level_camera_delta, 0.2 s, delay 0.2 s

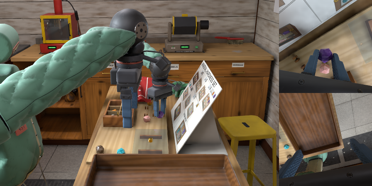R -26 313 734, 0 100 0, -10 0 -100, 110. L 82 554 1297, 0 100 0, -74 0 -67, 30. Camera 628, 0 34 94, 100 1 0

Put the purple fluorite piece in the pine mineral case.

R499500500500500500500 L449458538500500500470
